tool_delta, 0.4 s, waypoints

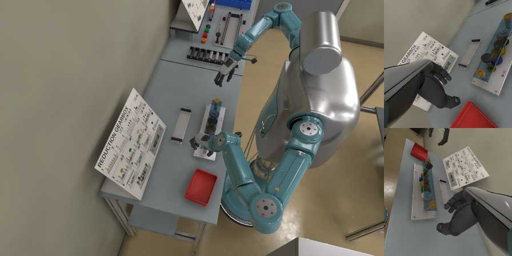R 220 1000 982, 0 100 0, -80 0 -60, 40, tips 15 19 124, 21 75 125, 4 75 125. L 97 990 564, 0 100 -1, 78 0 -62, 48, tips 15 -15 125, 21 -78 125, 4 -78 126. Base. Camera 1180, 4 82 56, 100 -5 0

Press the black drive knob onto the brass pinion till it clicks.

done
